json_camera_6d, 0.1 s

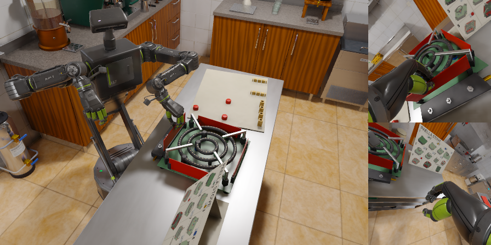R -358 -14 1195, -3 76 65, 63 52 -58, 24, tips 15 28 125, 23 66 125, 6 66 125, -10 40 66, -22 39 59. L -44 18 1380, 4 79 61, -89 -26 39, 0, tips 15 -41 124, 23 -54 125, 7 -53 125, -10 -43 56, -22 -42 51. Base. Camera 1948, 3 -76 -65
{"right": {"position": [-0.358, -0.014, 1.195], "rotation": [0.779, -0.393, 0.489, 0.627, 0.522, -0.578], "gripper": 0.024, "thumb": [0.015, 0.028, 0.125], "index": [0.023, 0.066, 0.125], "middle": [0.006, 0.066, 0.125], "ring": [-0.010, 0.040, 0.066], "little": [-0.022, 0.039, 0.059]}, "left": {"position": [-0.044, 0.018, 1.380], "rotation": [-0.463, 0.552, -0.694, -0.886, -0.256, 0.387], "gripper": 0.000, "thumb": [0.015, -0.041, 0.124], "index": [0.023, -0.054, 0.125], "middle": [0.007, -0.053, 0.125], "ring": [-0.010, -0.043, 0.056], "little": [-0.022, -0.042, 0.051]}, "base": [0.000, 0.000, 0.000]}

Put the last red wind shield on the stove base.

{"right": {"position": [-0.358, -0.014, 1.195], "rotation": [0.778, -0.392, 0.490, 0.627, 0.522, -0.578], "gripper": 0.024, "thumb": [0.014, 0.027, 0.125], "index": [0.023, 0.066, 0.125], "middle": [0.006, 0.066, 0.125], "ring": [-0.010, 0.040, 0.066], "little": [-0.021, 0.039, 0.059]}, "left": {"position": [-0.042, 0.019, 1.380], "rotation": [-0.466, 0.548, -0.694, -0.884, -0.260, 0.388], "gripper": 0.000, "thumb": [0.015, -0.058, 0.117], "index": [0.022, -0.046, 0.122], "middle": [0.006, -0.044, 0.121], "ring": [-0.010, -0.042, 0.056], "little": [-0.021, -0.042, 0.051]}, "base": [0.000, 0.000, 0.000]}
